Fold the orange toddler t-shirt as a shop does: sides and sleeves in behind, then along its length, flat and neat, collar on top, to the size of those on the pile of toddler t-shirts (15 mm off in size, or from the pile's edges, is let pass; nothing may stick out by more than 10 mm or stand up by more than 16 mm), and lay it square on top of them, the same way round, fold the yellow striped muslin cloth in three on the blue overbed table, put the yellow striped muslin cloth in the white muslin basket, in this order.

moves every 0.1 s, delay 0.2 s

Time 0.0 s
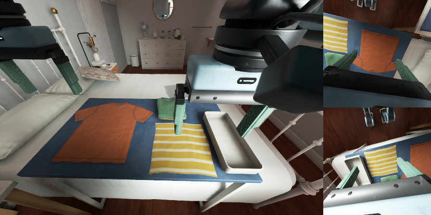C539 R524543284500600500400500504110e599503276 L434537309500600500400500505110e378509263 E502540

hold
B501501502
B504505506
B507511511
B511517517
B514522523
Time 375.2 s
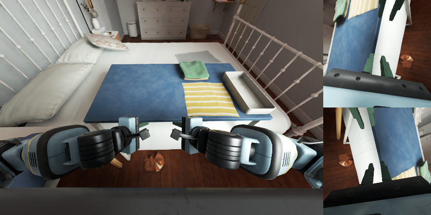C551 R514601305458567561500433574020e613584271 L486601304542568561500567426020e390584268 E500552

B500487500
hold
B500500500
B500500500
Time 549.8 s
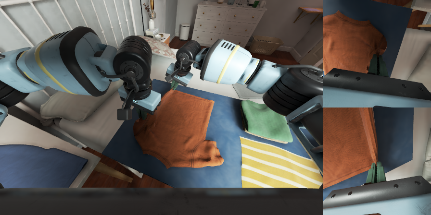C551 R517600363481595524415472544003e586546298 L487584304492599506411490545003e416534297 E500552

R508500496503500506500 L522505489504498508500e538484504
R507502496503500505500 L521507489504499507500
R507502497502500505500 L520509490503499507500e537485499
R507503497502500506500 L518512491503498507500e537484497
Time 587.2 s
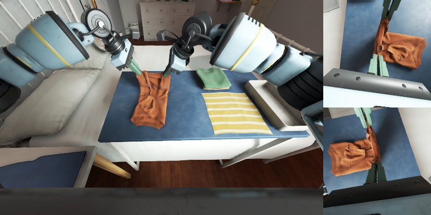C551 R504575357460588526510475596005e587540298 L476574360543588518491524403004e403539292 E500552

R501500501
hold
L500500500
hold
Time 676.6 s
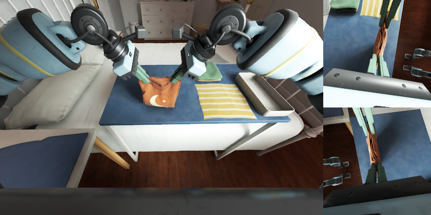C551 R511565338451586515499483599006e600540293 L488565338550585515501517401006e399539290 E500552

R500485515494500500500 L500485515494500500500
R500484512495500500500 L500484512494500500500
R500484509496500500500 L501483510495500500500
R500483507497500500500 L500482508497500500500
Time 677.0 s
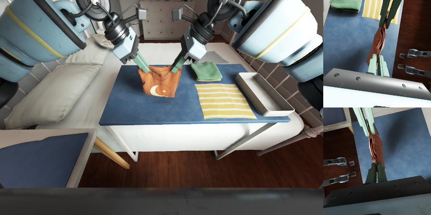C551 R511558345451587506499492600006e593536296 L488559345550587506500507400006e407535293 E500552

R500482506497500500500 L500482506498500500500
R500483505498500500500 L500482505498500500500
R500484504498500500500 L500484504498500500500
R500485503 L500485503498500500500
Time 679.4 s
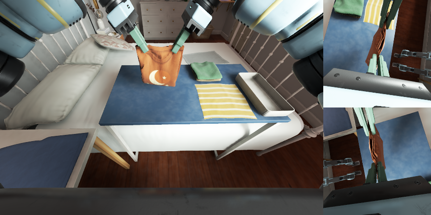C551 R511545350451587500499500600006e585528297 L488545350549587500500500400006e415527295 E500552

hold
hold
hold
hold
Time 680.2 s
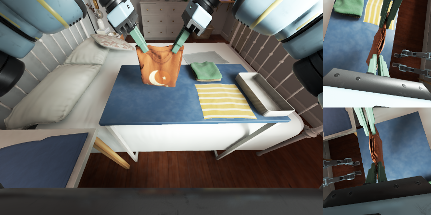C551 R511545350451587500499500600006e585528297 L488545350549587500500500400006e415527295 E500552

hold
hold
B501498500
B502495500
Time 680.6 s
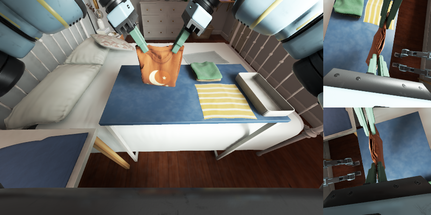C551 R511545350451587500499500600006e585528297 L488545350549587500500500400006e415527295 E500552

B503491501
B505488501
B506484502
B508480502
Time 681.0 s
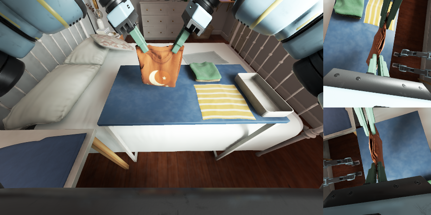C551 R511545350451587500499500600006e585528297 L488545350549587500500500400006e415527296 E500552

B509477502
B510474502
B511471502
B512469503
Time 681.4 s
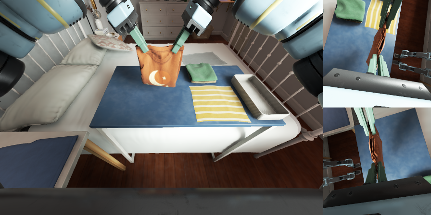C551 R511545350451587500499500600006e585528297 L488545350549587500500500400006e415527295 E500552

B512467503
B513465503
L500500499 B514463503
B514462503
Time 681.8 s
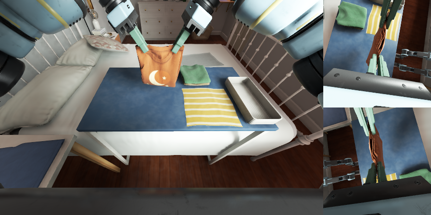C551 R511545350451587500499500600006e585528297 L488545350549587500500500400006e415527296 E500552

B514462503
B514462503
B515462503
B515462504
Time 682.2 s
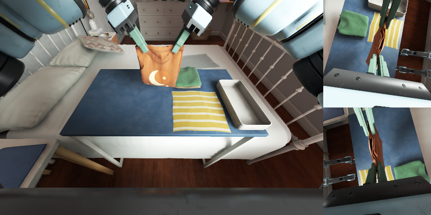C551 R511545350451587500499500600006e585528297 L488545350549587500500500400006e415527295 E500552

B514463504
B513464503
B513466502
B512468503
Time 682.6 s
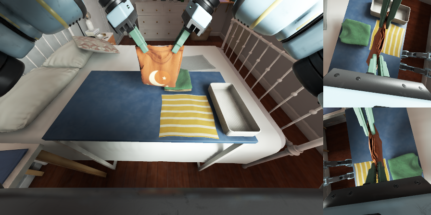C551 R511545350451587500499500600006e585528297 L488545350549587500500500400006e415527295 E500552

B511470503
B510473502
B509476502
B508479502
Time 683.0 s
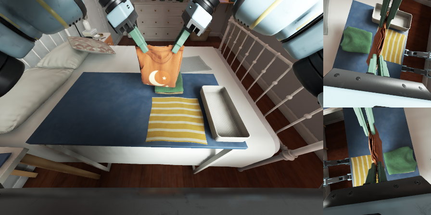C551 R511545350451587500499500600006e584528297 L488545350549587500500500400006e415527295 E500552

B507482502
B506485501
B504489501
B502493500
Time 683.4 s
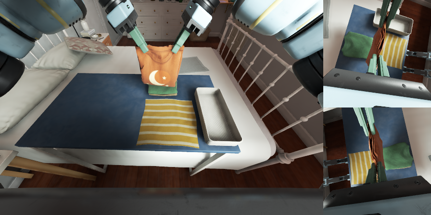C551 R511545350451587500499500600006e584528297 L488545350549587500500500400006e415527295 E500552

hold
hold
hold
hold
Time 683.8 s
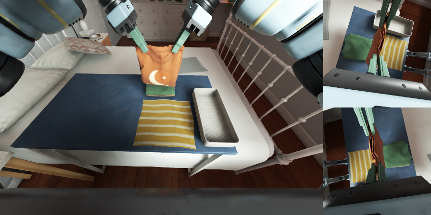C551 R511545350451587500499500600006e585528297 L488545350549587500500500400006e415527295 E500552

hold
hold
R500500499 L500500499
R500500498 L500500498 B502500500
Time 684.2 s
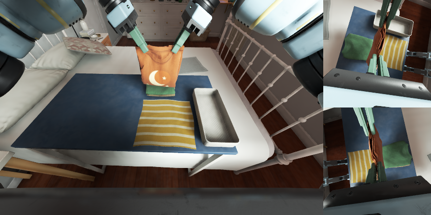C551 R511545350451587500499500600006e585528297 L488545350549587500500500400006e415527295 E500552

R500500496 L500500496 B504500500
R500500495 L500500496 B505500500
R500500494 L500500494 B506500500
R500500492 L500500491 B508500500
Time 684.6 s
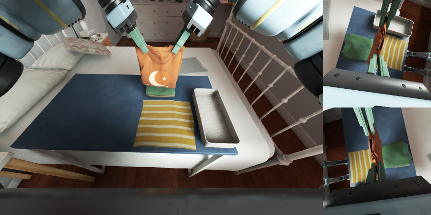C551 R511545348451587500499500600006e586528297 L488545348549587500500500400006e414527295 E500552

R500500491 L500500490 B510500500
R501500490 L500500491 B511500501
R501500489 L501500490 B512500501
R500500487 L501500487 B512500500
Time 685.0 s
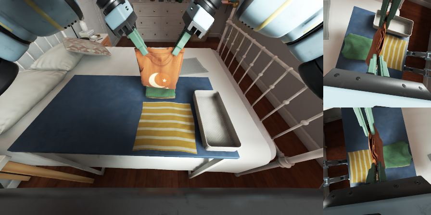C551 R511545344451587500499500600006e589529296 L488545344549587500500500400006e411528294 E500552

R500500486 L500500486 B513501500
R500500485 L500500485 B514501500
R500500485 L500500485 B516500500
R501500485 L500500485 B516500500
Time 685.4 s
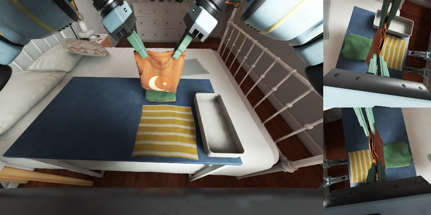C551 R511545338451587500499500600006e593530295 L488545338550587500500500400006e407529293 E500552

R502500485 L501500484 B516500501
R501500484 L500500483 B516500501
R500500483 L500500483 B517500500
R500500483 L501500484 B517500500
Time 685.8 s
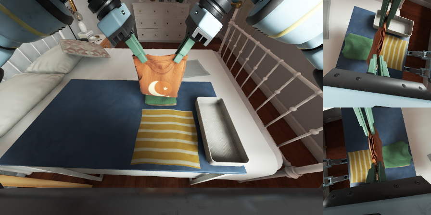C551 R511545331451587500499500600006e596531294 L488545331550587500500500400006e403530292 E500552

R500500484 L501500485 B516500500
R500500484 L500500484 B516500501
R500499484 L500500484 B515500501
R501499485 L500500485 B515500500
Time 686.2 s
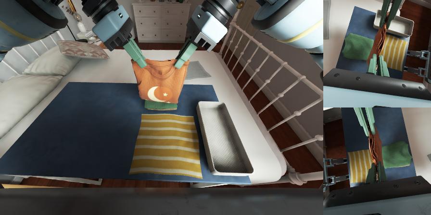C551 R511545324451587500499500600006e600531292 L489545324550587500500500400006e400530290 E500552

R501500486 L500500486 B514500500
R500500487 L501500487 B513500500
R500500488 L501500488 B512500500
R500500489 L500500489 B511501500
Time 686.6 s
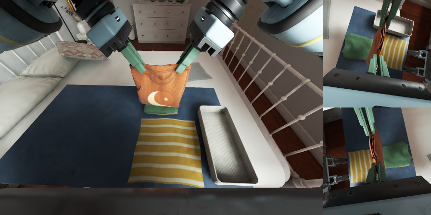C551 R512545318451587500499500600006e602531291 L489545318550587500500499400006e398530289 E500552

R500500490 L500500490 B510501501
R500500491500500500500 L499500491 B509500501
R500500493 L500500493 B507500500
R501500495 L501500494 B506500500
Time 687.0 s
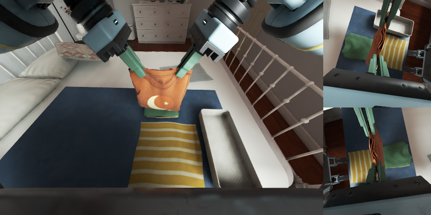C551 R512545313451587500499500600006e604531290 L489545313550587500500499400006e397530288 E500552

R500499496 L500499495 B504500500
R500499497 B503500500
L500500499
L500500499500500501500
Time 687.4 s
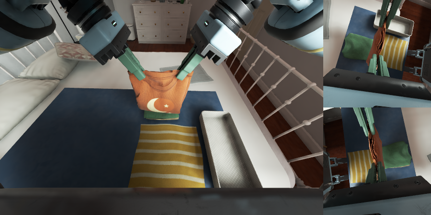C551 R512545312451587500499500600006e604531290 L489545312550587499500499400006e396530288 E500552

hold
hold
hold
hold
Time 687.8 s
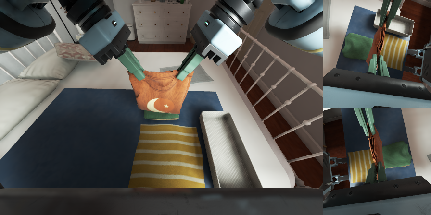C551 R512544311451587500499500600006e604531290 L489545312549587500500499400006e396530288 E500552

hold
hold
hold
R500504500500499500500 L501504499500499500500
R501508500 L501507498500498500500
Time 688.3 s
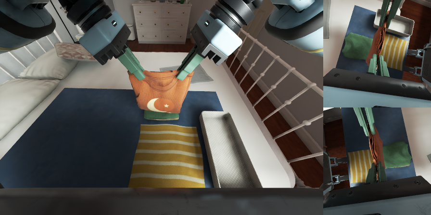C551 R512545311451587500499500600006e604531290 L489545312549587500500499400006e396530288 E500552

R502510500500498500500 L501509498500498500500
R502510500500498500500 L501510498500498500500
R501510501500498500500 L501510498500497500500
R501510501500498500500 L501510499500497500500
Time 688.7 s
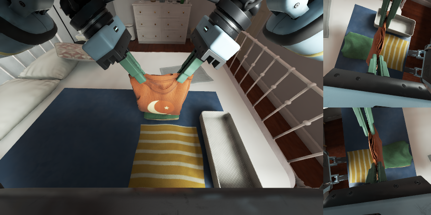C551 R512548311451587499497500600006e605534290 L490548311549587501502500400006e395532288 E500552

R501511501500497500500 L501511499500497500500
R501511501499497500500 L501511499
R501511501 L501511500499498500500
R501511501498499499500 L501511501
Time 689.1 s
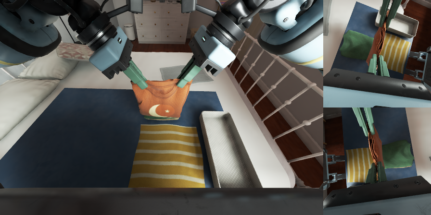C551 R513552312451587497493500600006e606537290 L490552310549587503507500400006e394534287 E500552

R500511502498498499500 L501511502498498500500
R500510503498498500500 L501510502
R501507505497499500500 L500507504497499499500
R501504507495500500500 L500504506495500499500
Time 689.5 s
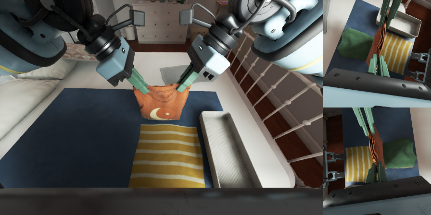C551 R513557313452587493491502600006e605540290 L490557311549587502509498400006e394536287 E500552

R500503510494501500500 L500502510493501499500
R500502514493501499500 L501502514492501500500
R500501516492501499500 L501501518492501500500
R500501517492501499500 L500501519492501499500
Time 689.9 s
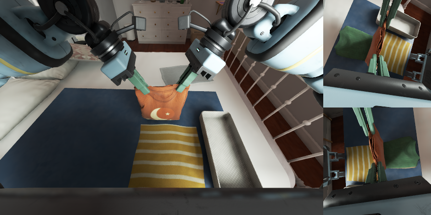C551 R513559316452587487491510599006e603541292 L490559314550586495508490401006e397538289 E500552

R501503517492502500500 L500502518493501499500
R500503517493502500500 L500503518493502499500
R500504516493502500500 L500504517492502499500
R500504516493502499500 L500504518493501500500
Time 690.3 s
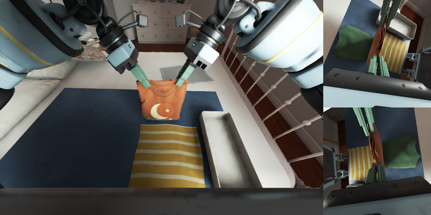C551 R513560324452585478494522597006e597541294 L491560322550585485507478403006e403540292 E500552

R500505516493501499500 L500504517494501500500
R500505515494501500500 L500505516494501500500
R500506514495501500500 L500506515495501500500
R500506514497501500500 L500506515496501500500
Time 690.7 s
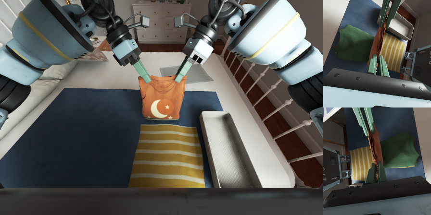C551 R513562331452582470496532595006e591541296 L490562330550582474504468405006e409541295 E500552

R499507513498501500500 L500506514497501500500
R499508512497501500500 L500507513498501500500
R500508512 L500508512498500500500
R500508511498501500500 L500508511498500500500
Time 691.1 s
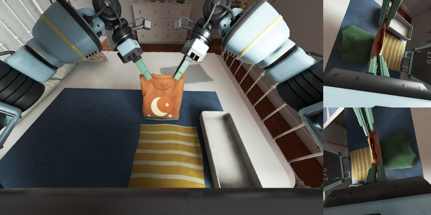C551 R513565337452581466497537593006e585542298 L490564336550581469503463407006e415541297 E500552

R500507509498501500500 L500507510498501500500
R500507508498500500500 L500506509
L500504505499500500500
hold
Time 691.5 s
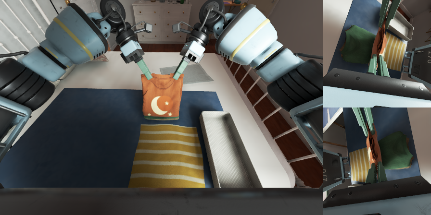C551 R513568341451580464498540592006e581542299 L490568341550580466502460408006e420541298 E500552

hold
R500500500
hold
hold
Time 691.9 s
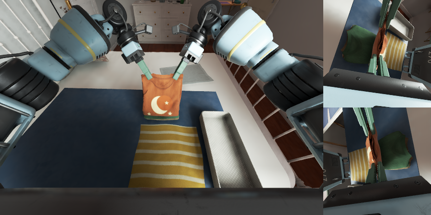C551 R513569342451580464498540591006e581542299 L490568342550580466502459409006e421542298 E500552

hold
R500502503 L500502503
R500505507 L500505507
R500507509 L500508509500500499500
R500509510500501500500 L500509510
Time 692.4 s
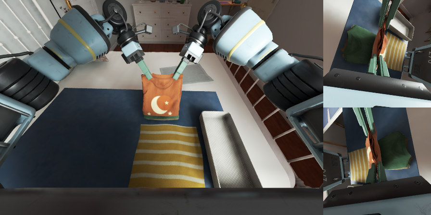C551 R513569343451579464498540591006e579542300 L490569343550580466502459409006e422542298 E500552

R500511511501501499500 L500510511501501500500
R499513512 L501512512
R500514512501501500500 L501514513501500500500
R499515512 L500516512501500500500
